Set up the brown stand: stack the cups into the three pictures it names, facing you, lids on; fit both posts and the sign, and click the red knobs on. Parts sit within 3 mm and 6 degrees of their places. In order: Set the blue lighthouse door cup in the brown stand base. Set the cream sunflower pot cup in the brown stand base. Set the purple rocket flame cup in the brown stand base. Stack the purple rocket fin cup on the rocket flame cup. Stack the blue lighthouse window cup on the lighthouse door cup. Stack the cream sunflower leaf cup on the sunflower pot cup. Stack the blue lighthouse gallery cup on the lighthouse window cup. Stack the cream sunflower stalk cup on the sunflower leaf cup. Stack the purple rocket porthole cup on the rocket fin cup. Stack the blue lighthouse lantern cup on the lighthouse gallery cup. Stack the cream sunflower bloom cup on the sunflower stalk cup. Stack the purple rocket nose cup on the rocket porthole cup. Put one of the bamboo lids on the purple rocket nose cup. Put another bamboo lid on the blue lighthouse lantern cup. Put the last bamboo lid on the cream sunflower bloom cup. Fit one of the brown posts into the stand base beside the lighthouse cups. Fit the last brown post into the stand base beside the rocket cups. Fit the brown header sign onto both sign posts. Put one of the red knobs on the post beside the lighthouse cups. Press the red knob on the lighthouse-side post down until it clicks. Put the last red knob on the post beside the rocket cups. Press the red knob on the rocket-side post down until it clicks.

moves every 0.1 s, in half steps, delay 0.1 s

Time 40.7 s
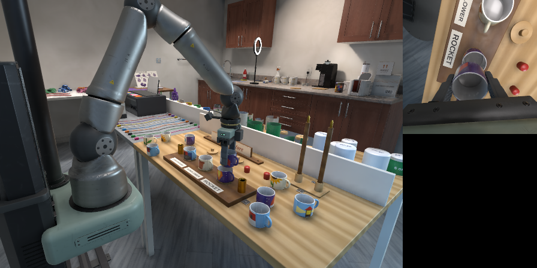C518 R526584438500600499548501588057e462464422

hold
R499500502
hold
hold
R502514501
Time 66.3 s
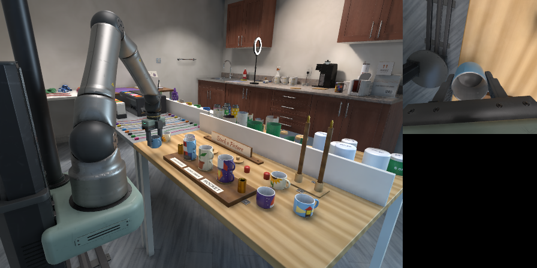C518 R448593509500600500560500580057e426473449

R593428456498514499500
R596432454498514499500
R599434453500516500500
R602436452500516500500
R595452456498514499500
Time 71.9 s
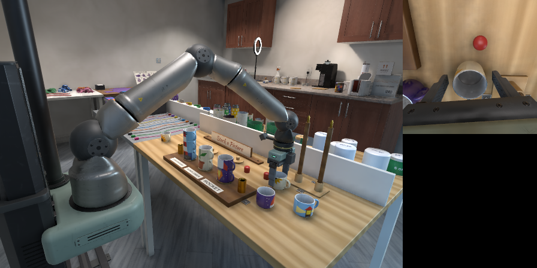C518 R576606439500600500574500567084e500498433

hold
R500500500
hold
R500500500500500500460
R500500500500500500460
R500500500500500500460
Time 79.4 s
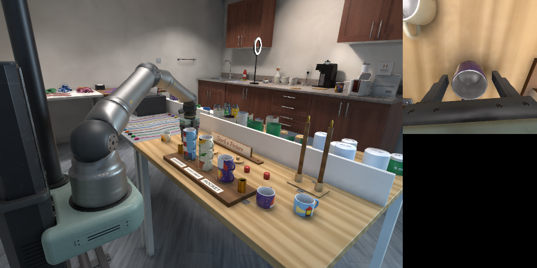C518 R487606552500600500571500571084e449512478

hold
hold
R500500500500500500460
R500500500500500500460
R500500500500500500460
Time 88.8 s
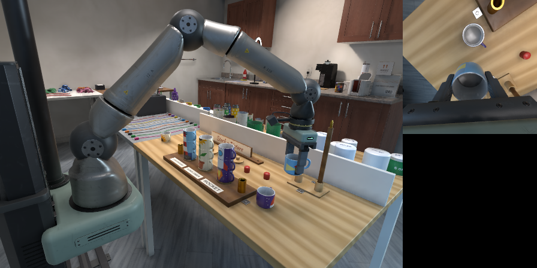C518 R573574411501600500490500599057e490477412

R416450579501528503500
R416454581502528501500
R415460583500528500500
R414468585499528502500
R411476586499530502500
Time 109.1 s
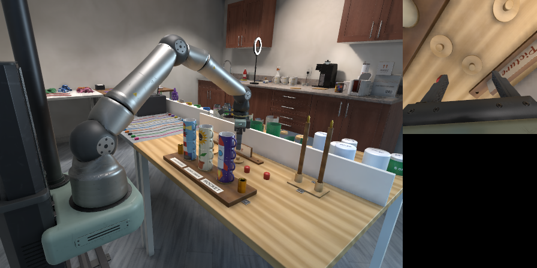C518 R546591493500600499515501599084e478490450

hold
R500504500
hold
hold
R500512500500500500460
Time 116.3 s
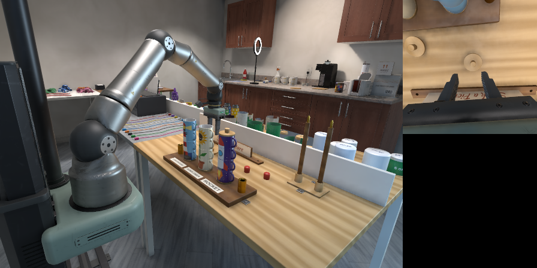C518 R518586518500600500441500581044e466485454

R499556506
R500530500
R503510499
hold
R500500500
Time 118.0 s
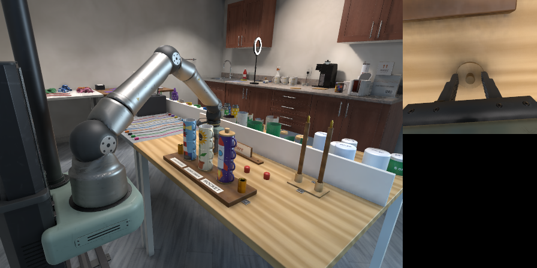C518 R518607519500600500440500580044e471497461

R500500500500500500460
R500500500500500500474
hold
R500488500
R500468500
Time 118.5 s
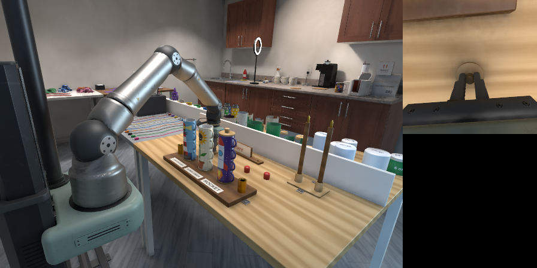C518 R518607519500600500440500580016e471497461

R500440500500502500500
R500412500
R497392496
R495380493
R488376488
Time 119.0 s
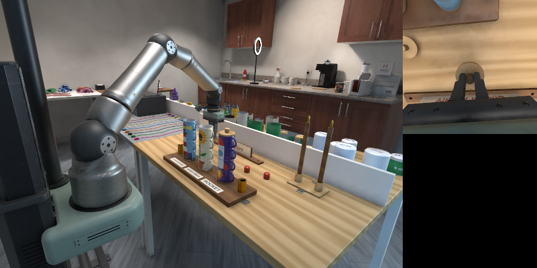C518 R517581518500600500441500581016e466485453

R479378479
R468384469
R459390457
R445408444
R432434429
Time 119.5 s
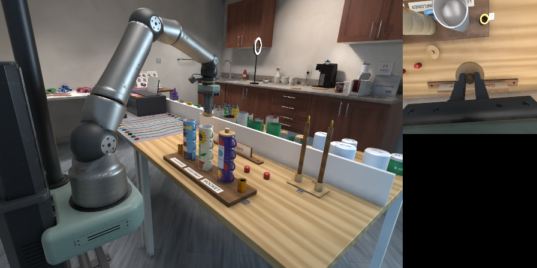C518 R509553510500600500441500581016e458472442

R426468424
R428500424
R441518440
R459520460
R479514479
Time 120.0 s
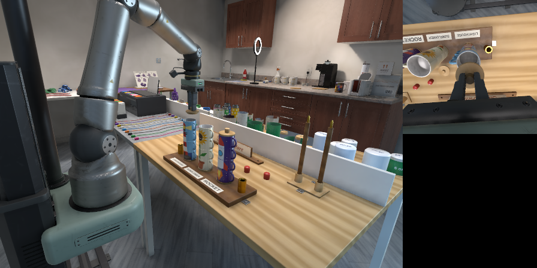C518 R492549491500600500441500581016e446459421

R491506491
hold
hold
hold
R502516501
R502532501
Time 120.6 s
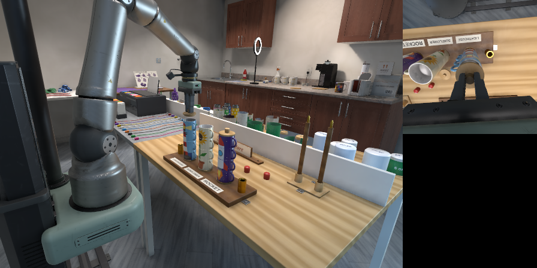C518 R490550489500600500441500581016e444458419

R502534501
R502524501
R500514500
hold
hold
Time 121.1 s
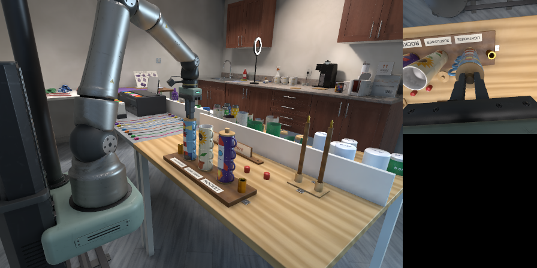C518 R490557490500600500441500581016e445459421

hold
R500502500500498500529
hold
hold
hold
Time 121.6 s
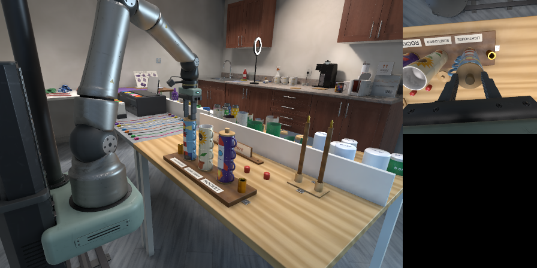C518 R490557490500600500440500580045e445459421

R502488501500502500500
R505472503500504500500
R522478513500518500500
R553506533500542500500e518522549
R576536549500558500500
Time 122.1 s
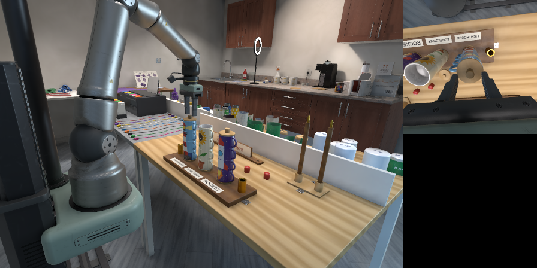C518 R492553491500600500445500584045e446459422

R582554556500564500500
R586566547500568500500
R588576539500568500500
R582582514501564498500
R572586480501556498500
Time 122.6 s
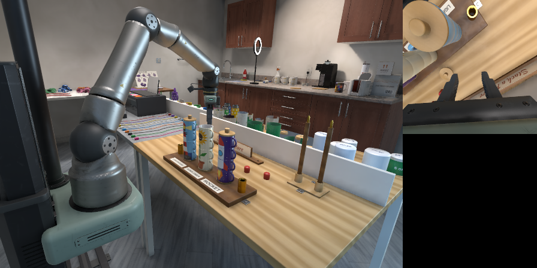C518 R514568504499600499502501600045e457474444

R557584448501544498500
R542580423500530500500
R525566412502518501500
R514554413501510498500
R505540427501504498500
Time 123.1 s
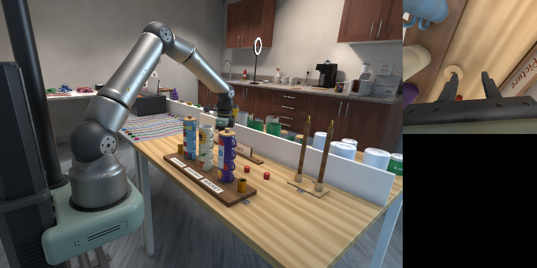C518 R528590489499600500538501592045e467480447

R501524452
R501512471
R499506488
hold
hold
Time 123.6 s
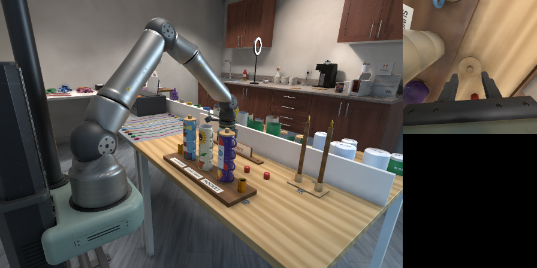C518 R529596477500600500540500592045e469478443

R500514500
R500528500
R500538500
R500538500
R501534498
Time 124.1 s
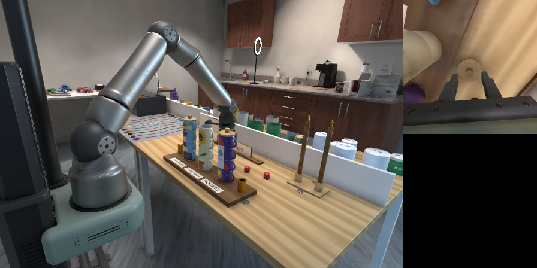C518 R529601477500600500540500592045e471481445

R501524498
R500514500
hold
hold
hold
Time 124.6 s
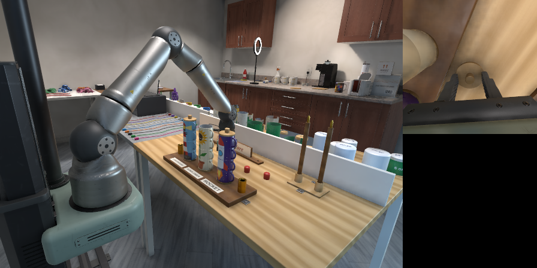C518 R529607477500600500540500592045e473484447

R500500500500500500460
R498500499500500500460
R498500499500500500461
hold
R502488501
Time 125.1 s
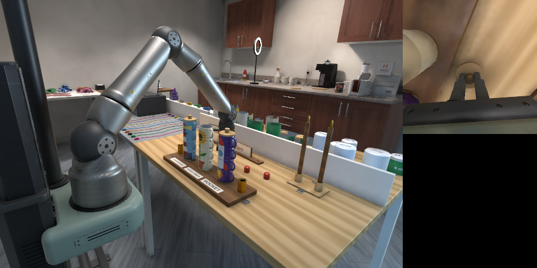C518 R529607477500600500540500592016e473484447

R502468501
R500440500
R500412500
R501388498
R499378497
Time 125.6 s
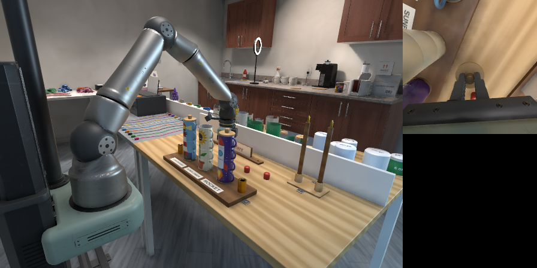C518 R529591477500600500540500592016e469478443

R500374491497496501500
R502376483497492501500
R504384464500482500500
R503396439500468500500
R491416433500452500500
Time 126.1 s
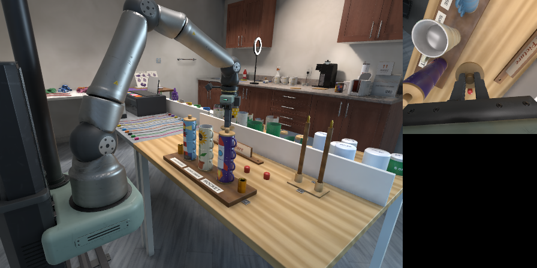C518 R530558471500600500530500596016e459466429

R467438446499434502500
R444452473497424501500
R426462501500422500500
R421484519500426500500
R429510523500434500500
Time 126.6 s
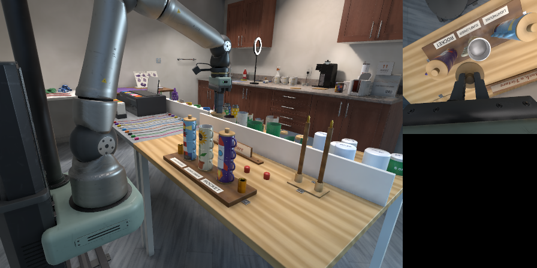C518 R516543462501600500465500594016e448457412

R449528517499454502500
R476536508499478502500
R495530502
R500514500
hold
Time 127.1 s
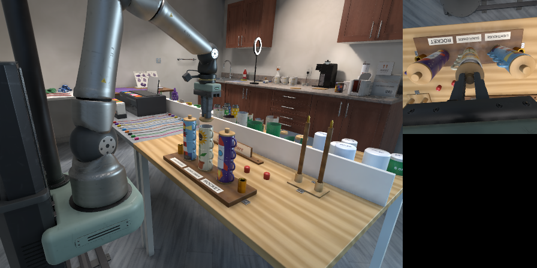C518 R507550465500600499440500580016e445456409

hold
R502518501
R502534501
R500534500
R498524499
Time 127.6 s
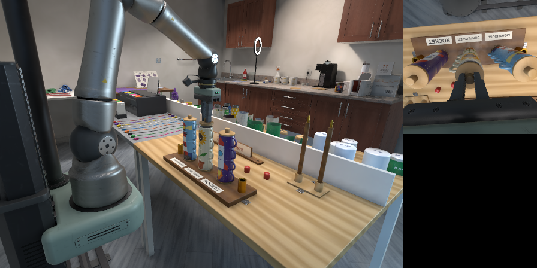C518 R508555466500600500440500580016e446457411

R500514500
hold
hold
R500502500501500498528
hold
R500502500500500500500
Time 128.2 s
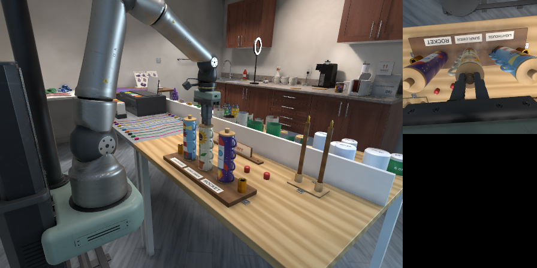C518 R507557465500600500440500580018e447457412

hold
R500496500
R500480500
R504460500
R525440494
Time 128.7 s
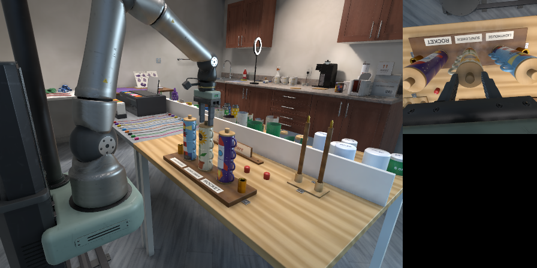C518 R508554465500600500440500580044e446457410

R551432487501500498500
R582450478504500495500
R607474472504500495500
R620488470503500495500e549518537
R620494470504500493500
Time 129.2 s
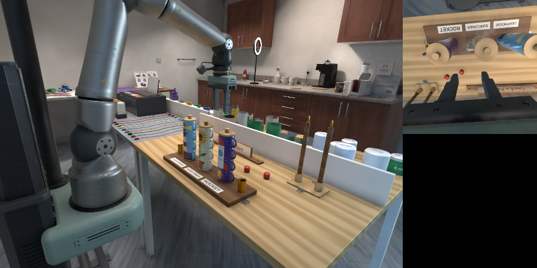C518 R525542461503600502440500580044e451458412

R617496471505500494500
R622498469505502494500
R622496469504500493500
R620496470504500493500
R620496470505500494500
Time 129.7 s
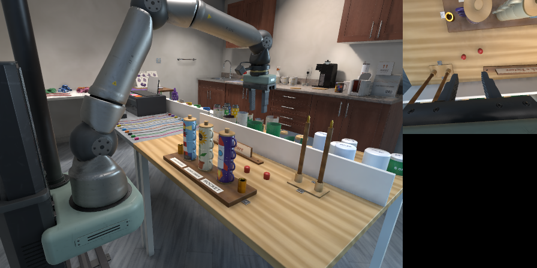C518 R558540453508600506441500580044e469466420

R617496471505500494500
R610496472504500493500
R595498475503500495500
R568498484503500495500
R543498490
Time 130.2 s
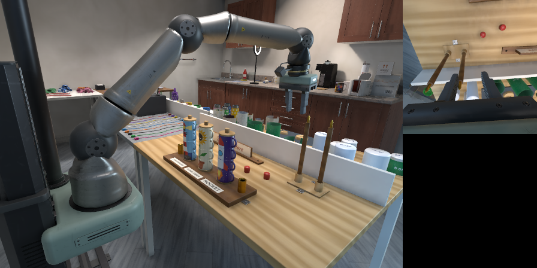C518 R588539445512599509440500580044e492482421

R520496496
R507500499
hold
hold
R507516504
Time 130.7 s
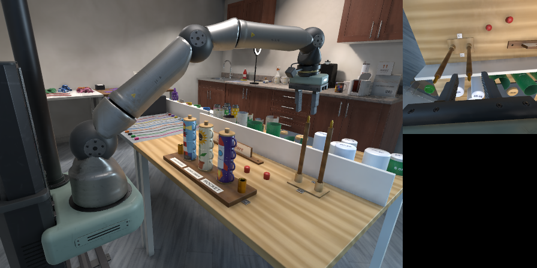C518 R594539444514599510440500580044e497486420

R515532510
R522550513
R522560513
R520562510
R513558506
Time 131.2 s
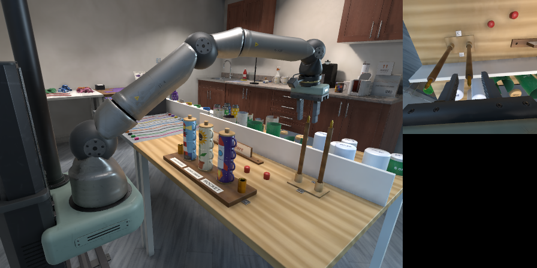C518 R599551447514599510441501580044e502493422

R505546503
R499534502
R499518502
hold
hold
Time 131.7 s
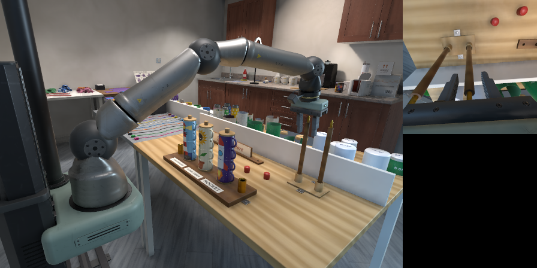C518 R600560448514598510440501580044e503494423

hold
R499500497502500501460
R501500498502500501460
R500500500500500500460
R499500502500500500485
hold
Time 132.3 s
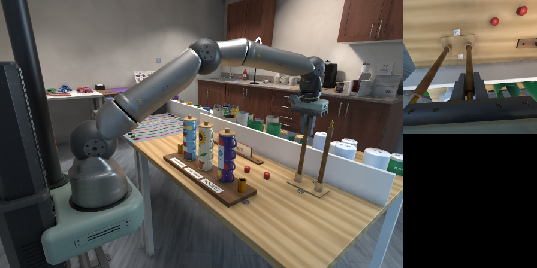C518 R600560447514598510440500580015e503494423

hold
R500490500
R500472500
R500456500
R500448500
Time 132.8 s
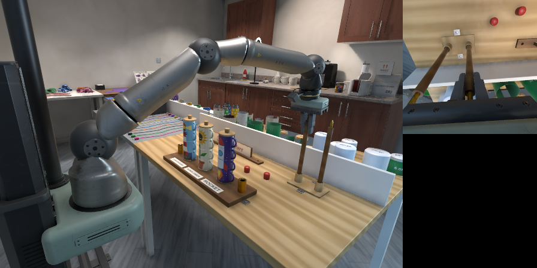C518 R600557447514598511440500580015e503494422

R500440500
R500432500
R482436514
R450444538
R421458561
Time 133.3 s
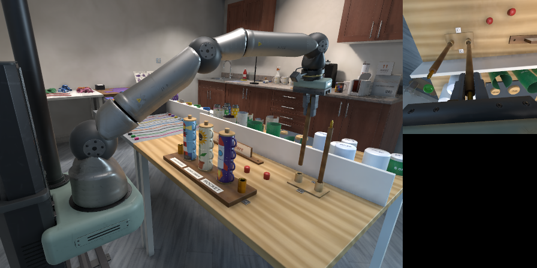C518 R597540449514598511441500580015e499489422

R405480571e414432534
R401498574e411440532
R399502575
R399502575
R399502575
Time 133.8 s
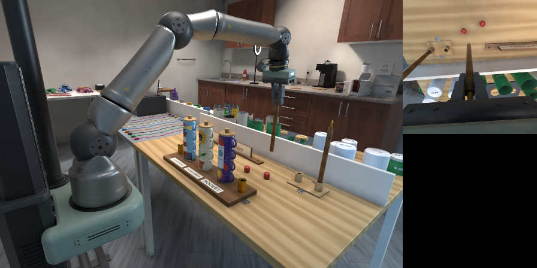C518 R573536467514598511441500580015e480476428

R399502575
R396502571
R393502568
R391504562
R389506559
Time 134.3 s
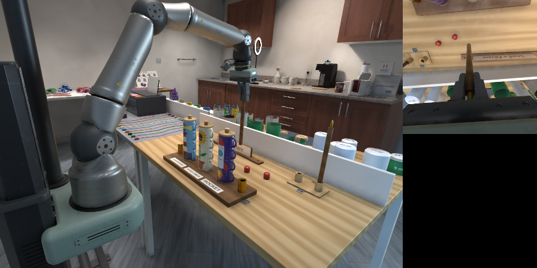C518 R545536487514598511441500580015e462467430

R387508554
R385508548
R383508543
R380510535
R379512529
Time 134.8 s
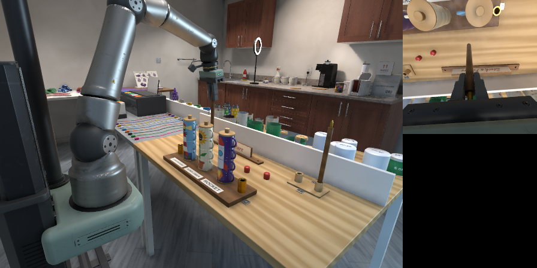C518 R513539501514598511441500580015e448462427

R384514523
R395512515
R415510509
R442506505
R468506502
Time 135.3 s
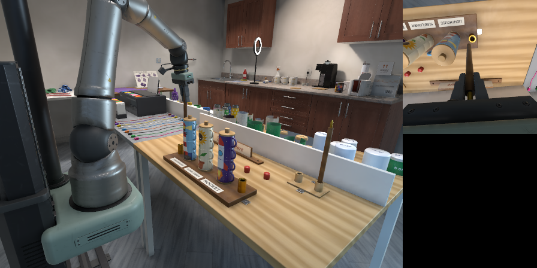C518 R483542506514598511441500580015e438458421

R487502500
hold
hold
R502510501
R504522502
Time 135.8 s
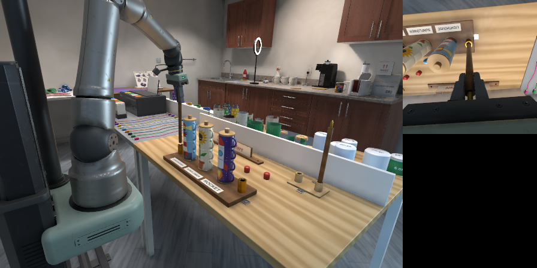C518 R479543506514598511440500580015e437458420

R504524502
R502522501
R500528500
R500536500
R500538500
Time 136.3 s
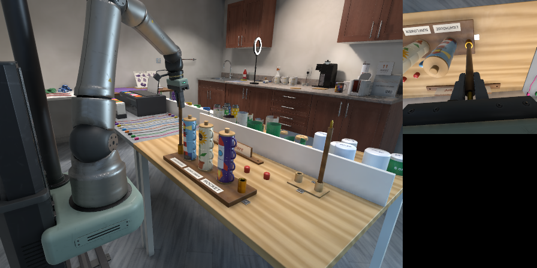C518 R480549506514598511440500580015e438459423

R500538500
R500532500
R499520502
R500512500
hold
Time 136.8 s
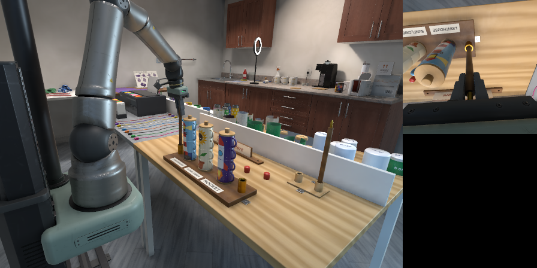C518 R480557507514598511440500580015e438460426

R500512500
hold
R500512500498500499529
hold
hold
R500500500
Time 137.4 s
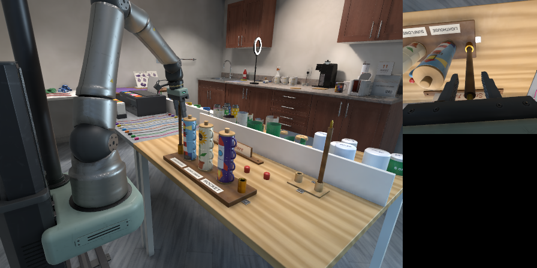C518 R480559507514598510440501580044e438460427

R500494500
R500478500
R500454500
R500424500
R503402499
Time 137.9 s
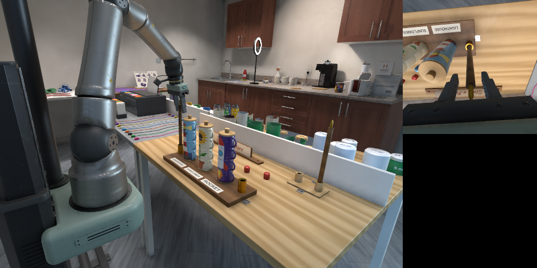C518 R480552507514598510441500580044e438460424

R522392486500504500500
R547400472501506498500
R576432455501508498500
R598464441502512496500
R610484436502514496500
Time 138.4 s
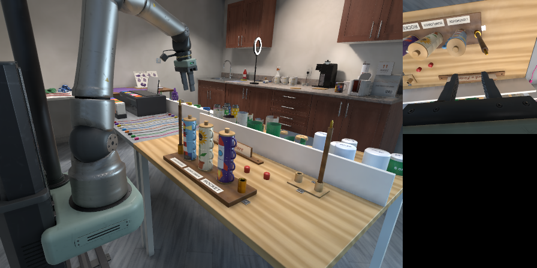C518 R492528499516598510445500583044e439457415

R610492434502514496500
R610496434502512496500e515502501
R610498434502512496500e517504506
R609500433503512495500e524506510
R611504432503514495500
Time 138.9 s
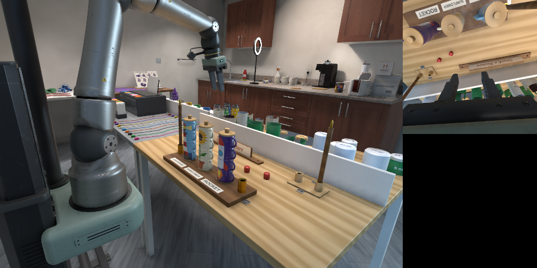C518 R523526481520597510455500590044e444457414

R610506434503514495500
R610508434500514496500
R610510434500512496500
R610514434503512495500
R609516433503514495500
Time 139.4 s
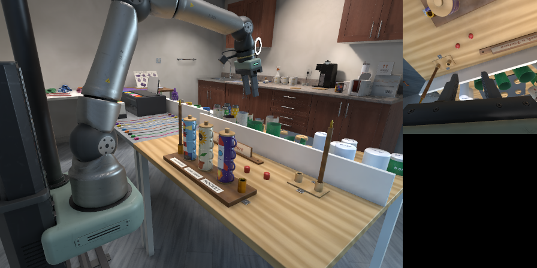C518 R553528463525596509467500594044e455461419

R609518433500514496500
R608520435500512496500
R609522433503512495500
R609522433503514495500
R608522435501514494500
